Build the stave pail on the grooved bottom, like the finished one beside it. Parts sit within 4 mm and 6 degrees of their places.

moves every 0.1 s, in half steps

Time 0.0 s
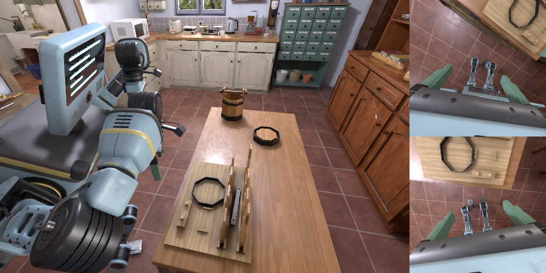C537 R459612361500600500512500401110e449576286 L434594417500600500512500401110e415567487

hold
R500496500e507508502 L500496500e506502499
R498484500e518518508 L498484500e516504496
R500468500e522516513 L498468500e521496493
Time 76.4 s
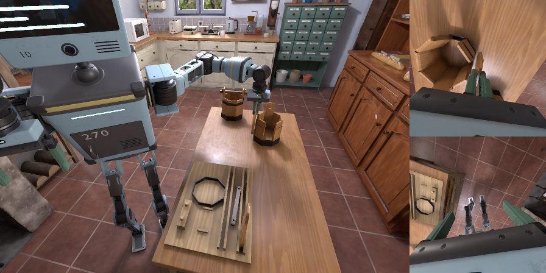C537 R400583325500600500406500465110e331563316 L565634477500600499402500518007e496577512

L519498510
L509498502
L504500499
L502500500
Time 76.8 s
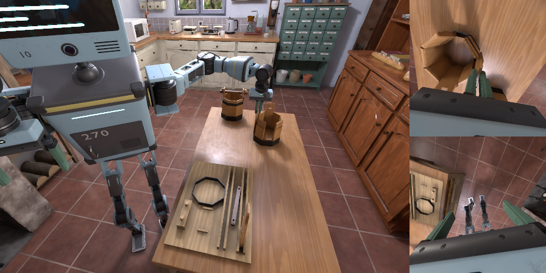C537 R400583325500600500406500465110e331563316 L568634478500600500402500518007e498577511

hold
hold
hold
L507504496
L515510494
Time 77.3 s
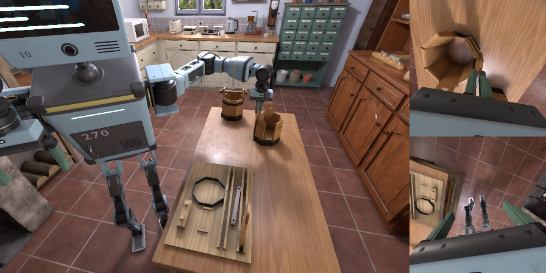C537 R400583325500600500406500465110e331563316 L569634478500600500402500518007e498577511

L514514497500498500500
L508512498
L502512500
L500512500
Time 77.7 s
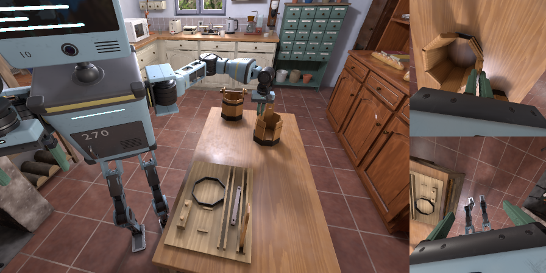C537 R400583325500600500406500465110e331563316 L571637477500600500401500517007e500578510

L498510500
L496508501
L498514500
L500522500
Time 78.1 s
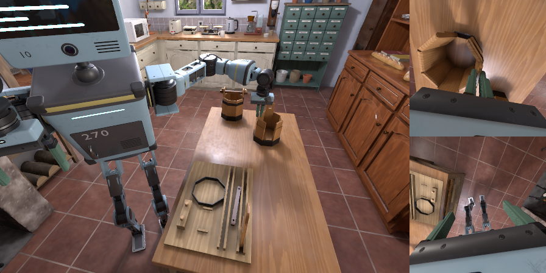C537 R400583325500600500406500465110e331563316 L570640477500600500401500517007e500578510

L502526500
L502524500
L500514498
L500504500
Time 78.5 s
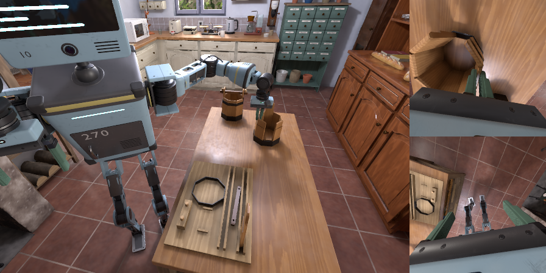C537 R400583325500600500406500465110e331563316 L571644477500600500401500517007e501579510

hold
L500504500
L500504500500500500524
hold
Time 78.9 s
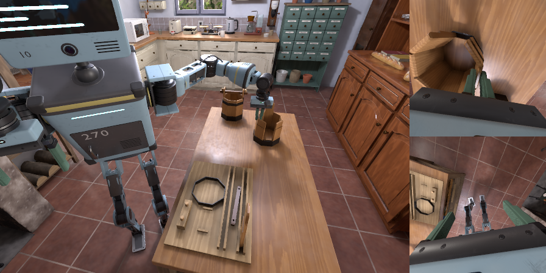C537 R400583325500600500406500465110e331563316 L571644477500600500401500517018e500579510

hold
hold
L500496500
L500476500
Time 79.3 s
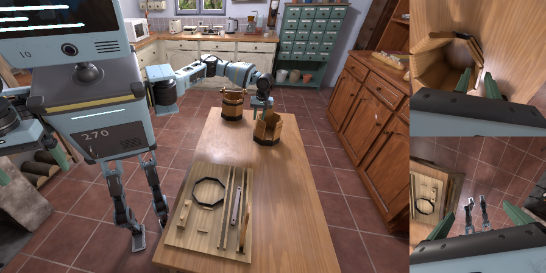C537 R400583325500600500406500465110e331563316 L571644477500600500401500517031e500579510

L499454496500500500509
L495440481e501486498
L489438457e507488494
L480444422e516490488
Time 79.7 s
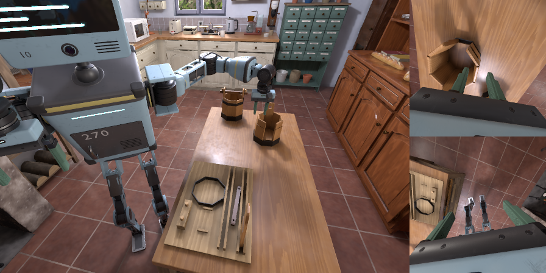C537 R400583325500600500406500465110e331563316 L569631470501600500401501517040e501576510

L471454394
L467466378
L466474372
L465482371e554504453
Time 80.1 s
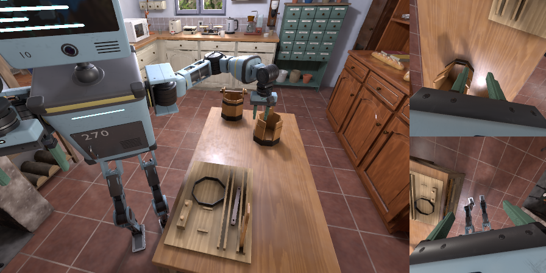C537 R400583325500600500406500465110e331563316 L561624444500600500401500517040e508574503

L465486371498502500500e558510444
L467488370e561512433
L465490371e564516420
L465490369500500500500
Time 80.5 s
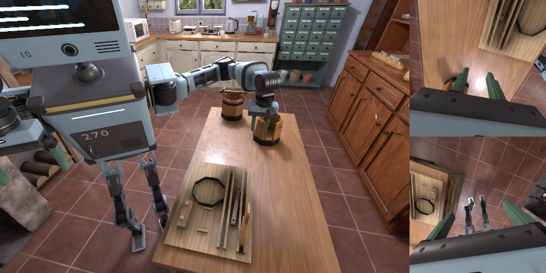C537 R400583325500600500406500465110e331563316 L553621415500600500402500518040e522577489

L463494369500502500500
L461496372
L461498372
L461500370500502500500
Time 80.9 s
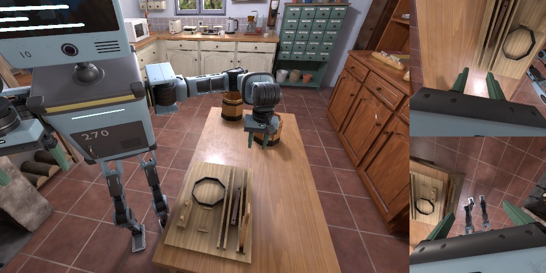C537 R400583325500600500406500465110e331563316 L546620390500600500402500519040e534582465

L459500370
L459500370e513518371
L461502372
L461500372498502499500
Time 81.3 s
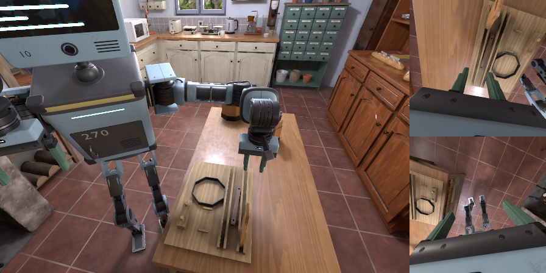C537 R400583325500600500406500465110e331563316 L535620357500600500402500520040e537586435

L461502372
L467500378
L473500391
L482502422e471492427
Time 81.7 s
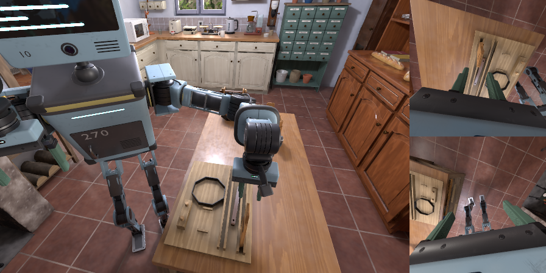C537 R400583325500600500406500465110e331563316 L528620332500600500402500520040e531588409

L490500453e481492459
L497500480e493492481
L500500494e498496492
hold
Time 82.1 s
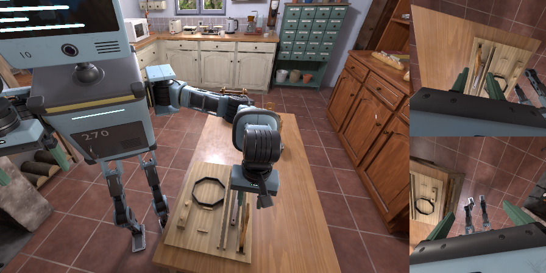C537 R400583325500600500406500465110e331563316 L527621328500600500402500520040e528586403

hold
L500502500
hold
L500504500
L500522502
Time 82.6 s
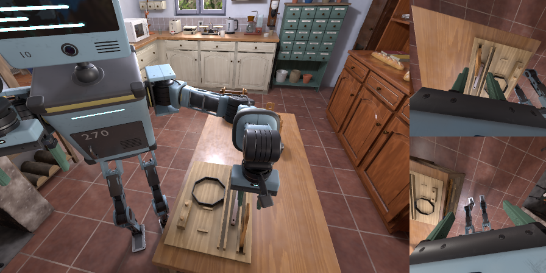C537 R400583325500600500406500465110e331563316 L527621328500600500402500520040e528586403

L501540504
L501544504
L500536502500502500460
L500520500
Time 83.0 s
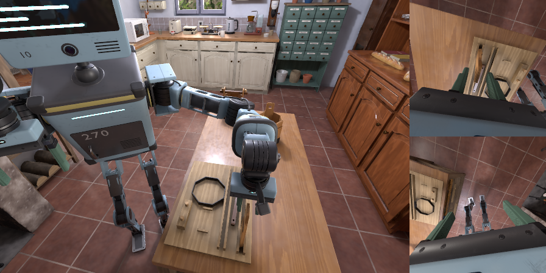C537 R400583325500600500406500465110e331563316 L527629328500600500402500521038e529590404

hold
L500500500
hold
hold
L500496500
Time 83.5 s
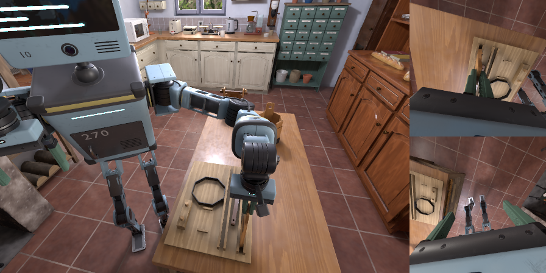C537 R400583325500600500406500465110e331563316 L527630328500600500402500521008e529591405

L500478500
L500458502500498500500
L505444513500494500500
L514438532500490500500e512464522
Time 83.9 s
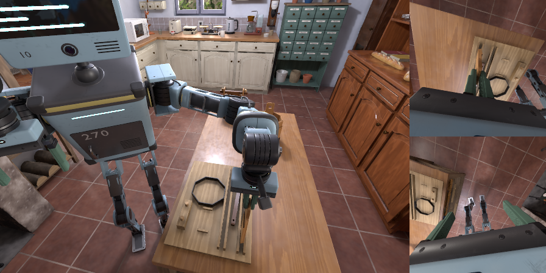C537 R400583325500600500406500465110e331563316 L528622330500600500402500519008e529588405

L526444562500480502500e524462554
L537458590500468502500e531476581
L543474607500462500500
L547482612500460500500
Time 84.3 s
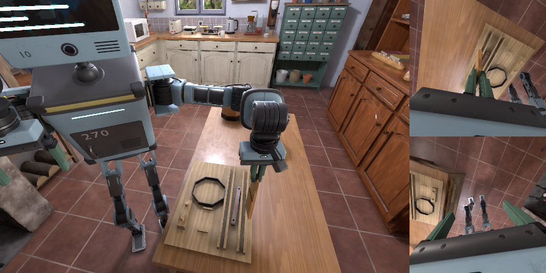C537 R400583325500600500406500465110e331563316 L536612347500600499400500497008e535582421

L547492614502460501500
L547496614500460502500
L549502613500460500500
L548506616502460500500
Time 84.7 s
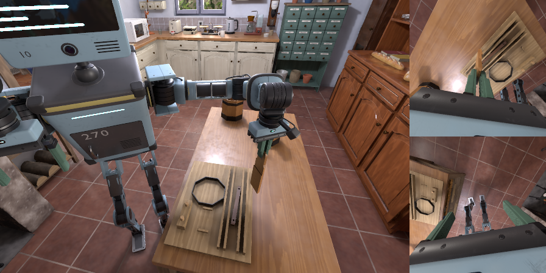C537 R400583325500600500406500465110e331563316 L546612373500600500406500467008e537583445

L547508614502460500500
L547510614500460500500
L547510614500458500500
L547512614500458500500
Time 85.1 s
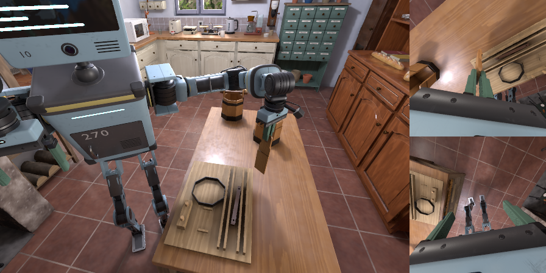C537 R400583325500600500406500465110e331563316 L557614398500600500421500439008e533581468

L549514613500458500500
L547514614500458500500e463492573
L547512612500458500500e464498563
L549510611502458500500e468498551
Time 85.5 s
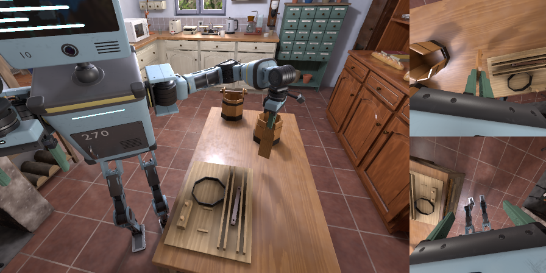C537 R400583325500600500406500465110e331563316 L568617423500600499444499417008e524579485

L549510611502456500500
L547510612500458500500
L543508605500464500500
L538506592502470500500
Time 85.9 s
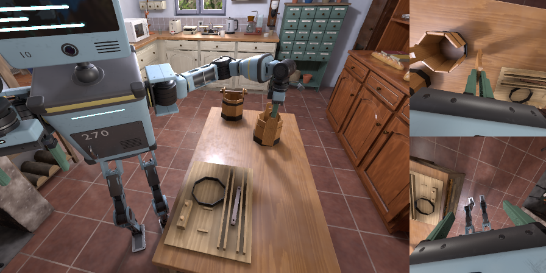C537 R400583325500600500406500465110e331563316 L578619447499600499473499404008e518577494

L527504565502480500500
L516502537500490498500
L508502516
L503500505
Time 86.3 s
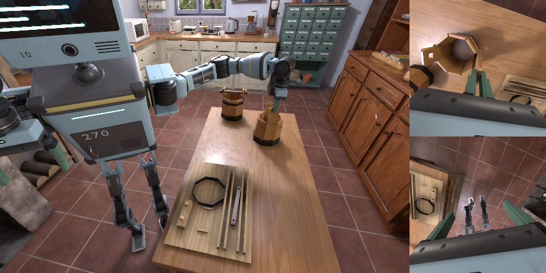C537 R400583325500600500406500465110e331563316 L583620457500600499482499402008e516577496

L500500502
hold
hold
hold
L500504508500498502500
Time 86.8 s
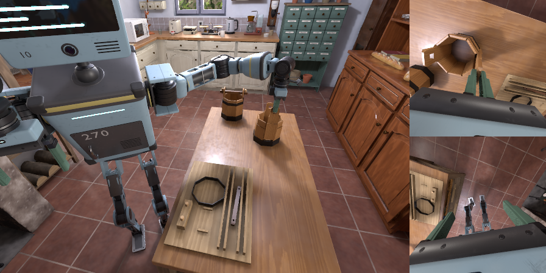C537 R400583325500600500406500465110e331563316 L583620458500600500482500402008e516577496

L500510516
L500514515
L500514506e495510505
L500512502
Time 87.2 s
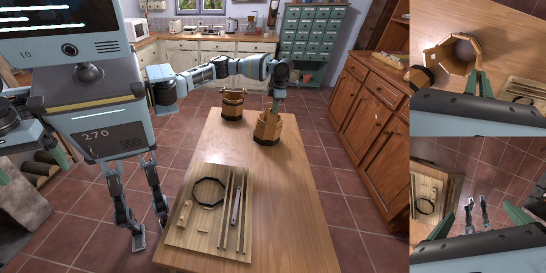C537 R400583325500600500406500465110e331563316 L583623460499600500483500401008e515578497

L500512500
L500510498
L499508496
L500514498
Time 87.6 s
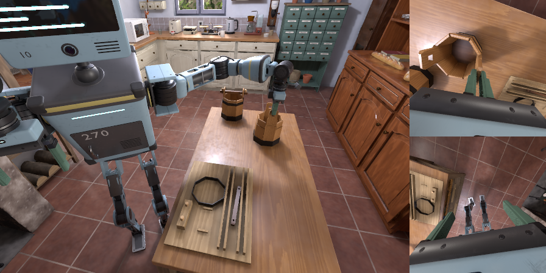C537 R400583325500600500406500465110e331563316 L583625460499600500483500401008e515578497

L500522500
L500526502
L500524502
L500514500
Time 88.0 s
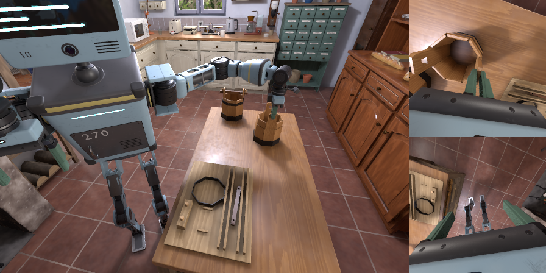C537 R400583325500600500406500465110e331563316 L583630460499600500483499401008e515579497

hold
hold
hold
L500504502500500500524
hold
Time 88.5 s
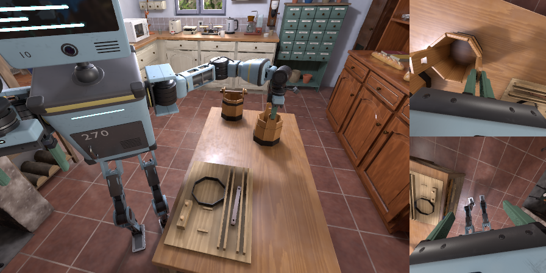C537 R400583325500600500406500465110e331563316 L583631460500600500483500401017e515579498

hold
hold
hold
hold
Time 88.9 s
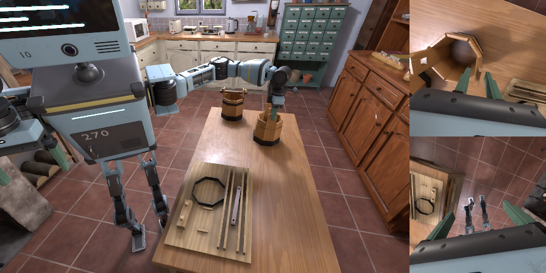C537 R400583325500600500406500465110e331563316 L583631460500600500483500401032e515579498

L500488500
L500466500
L495450495500500500497
L484444485500500500497
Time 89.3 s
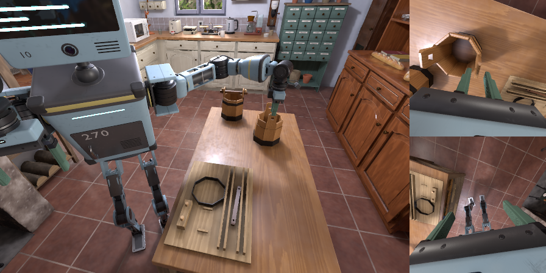C537 R400583325500600500406500465110e331563316 L582623459500600499483499401029e515578497

L466456471e495498505
L445478454e487502514
L425502439500502500500e485504516
L412520427e487506514
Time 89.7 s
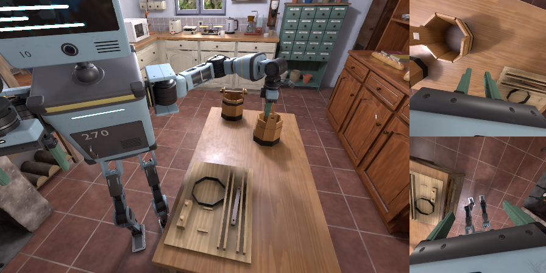C537 R400583325500600500406500465110e331563316 L568620448500600500482500402029e512578500

L406534423e492506508
L406542421e497502503
L406550423e505502495
L407556424500502502500e515504486
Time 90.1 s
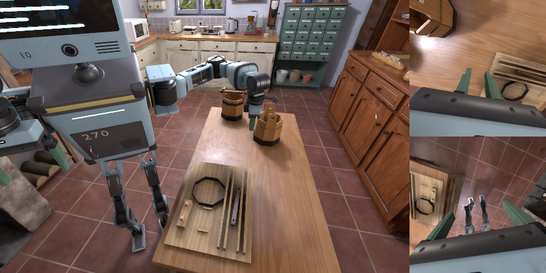C537 R400583325500600500406500465110e331563316 L550628434500600500482500402029e512578501

L409558424e524508480
L412564427498502500500
L414568429
L416570430498502500500
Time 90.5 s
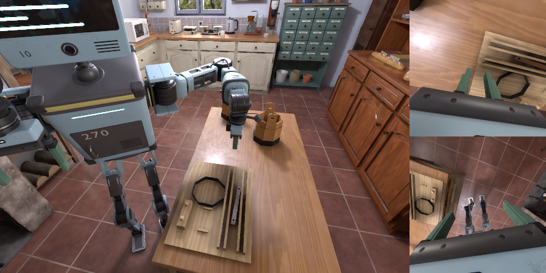C537 R400583325500600500406500465110e331563316 L528644416500600500481500402029e518579494

L416570430
L416568430500502500500
L419564434
L427560440
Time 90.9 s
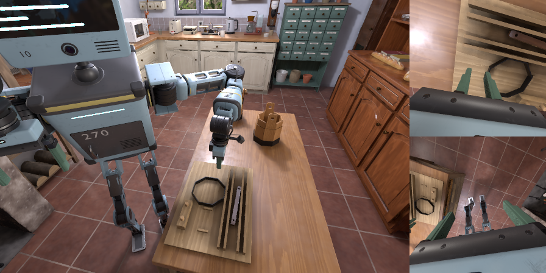C537 R400583325500600500406500465110e331563316 L512657403500600501480501402029e530583475

L443550453498500500500
L464534470
L482518486
L493508496
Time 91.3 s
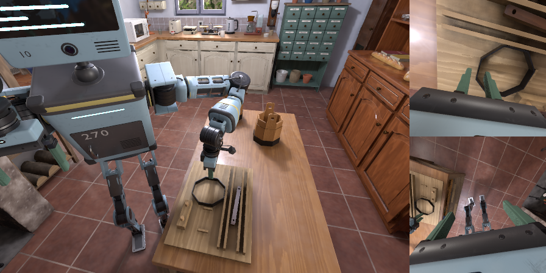C537 R400583325500600500406500465110e331563316 L502665395500600500480500402029e534587462

L500502498
hold
hold
hold
L500514500
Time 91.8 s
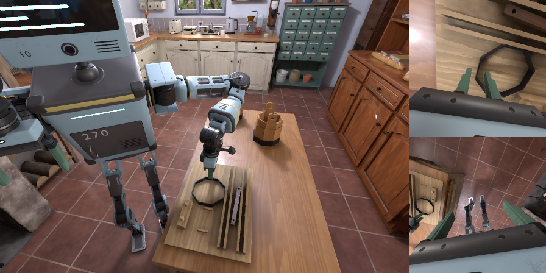C537 R400583325500600500406500465110e331563316 L503666395500600500480500402029e535587462

L500528500
L500530498
L501524498500500500471
L500514500
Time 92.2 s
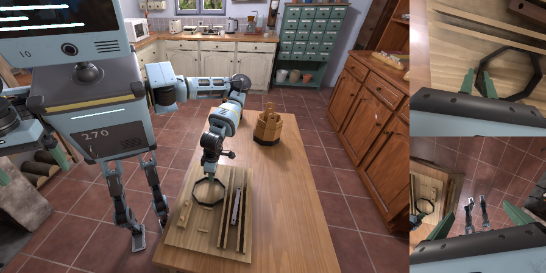C537 R400583325500600500406500465110e331563316 L503672395500600500480500402012e535589460

hold
hold
L500496500
L500480500
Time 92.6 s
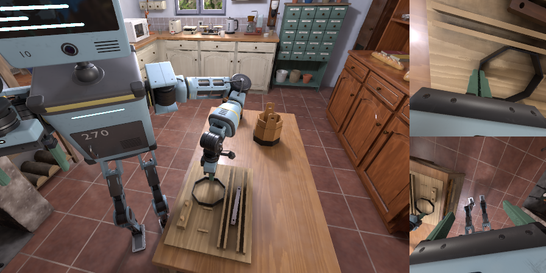C537 R400583325500600500406500465110e331563316 L502671395500600500480500402002e535589460

L505458503500498500500
L523436517498484500500
L541422533498470500500
L557418547500460500500e466476595
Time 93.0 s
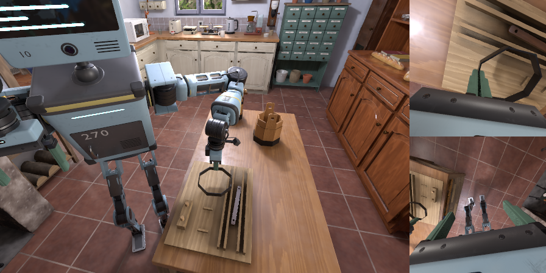C537 R400583325500600500406500465110e331563316 L509656400500600500495500400002e532584470

L568422559500454500500e454486596
L572426564500452500500
L572428566500450500500
L572434573500452500500
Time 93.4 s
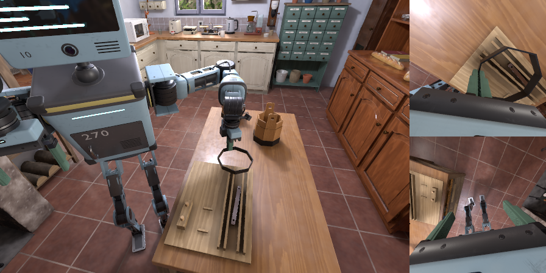C537 R400583325500600500406500465110e331563316 L525640414499600500532500405002e521581490

L571434577500454498500e446496565
L568436582500454498500e448500556
L565440587500456500500e451498550
L563446594500456500500e453498543
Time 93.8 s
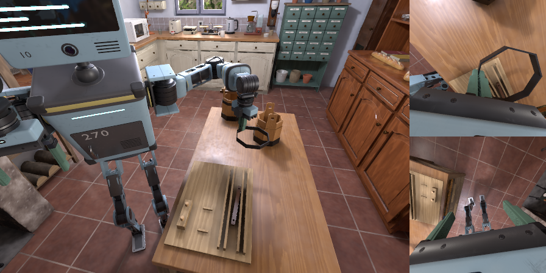C537 R400583325500600500406500465110e331563316 L540626433499600500562500422002e510580503

L562452598501456498500
L560462600501456498500
L561470602500454500500e467494523
L563480602500452500500e475496517
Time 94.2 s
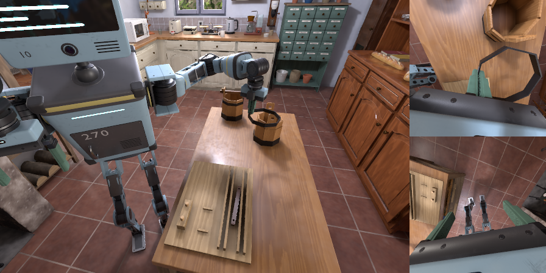C537 R400583325500600500406500465110e331563316 L554619456499600499586501448002e501578510

L564488599501450498500e484494510
L562496592501452498500e493494504
L557504580501460498500e498498500
L541506556501474498500
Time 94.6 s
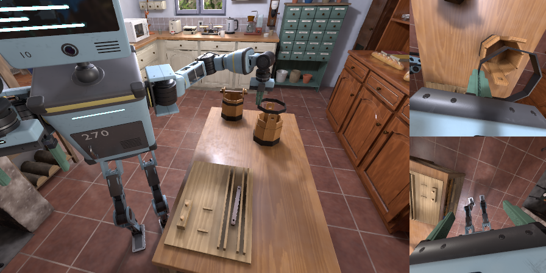C537 R400583325500600500406500465110e331563316 L565618473499600499597501477002e499578511

L525506533501488498500
L512504516501496498500
L505502505
hold
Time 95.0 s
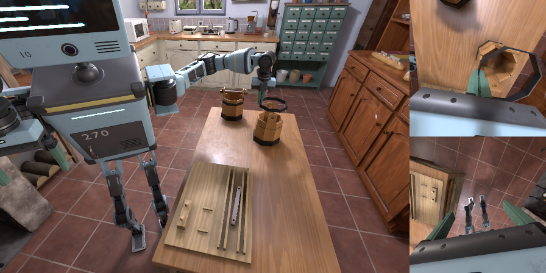C537 R400583325500600500406500465110e331563316 L569619478500600500598500483002e499577511

hold
hold
L502506500501498506500
L504516499503498514500e521484484
L504528499503500512500e517478485
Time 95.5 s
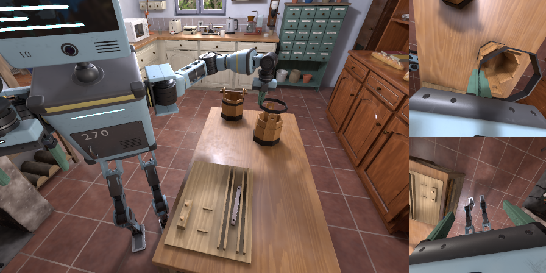C537 R400583325500600500406500465110e331563316 L569621478495600501598506483002e502576509

L502538500501500506500e507492494
L502548500
L500554500
L500542500
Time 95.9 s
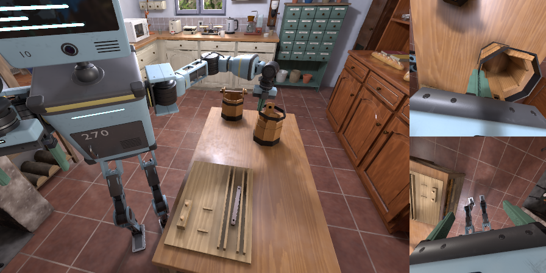C537 R400583325500600500406500465110e331563316 L570630478491600502598509483002e503576508

L500522500
L498510500
L496508501
L498512500
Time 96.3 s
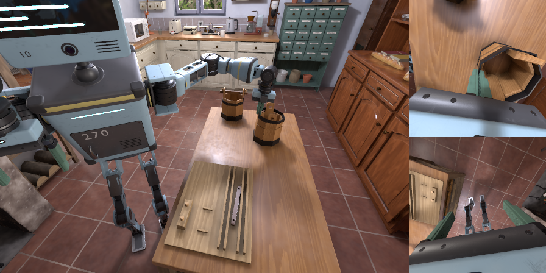C537 R400583325500600500406500465110e331563316 L569635478492600501598508484002e502577508

L500516500500500498500
L498520499500500498500
L498522499500502498500
L498518500502502500500
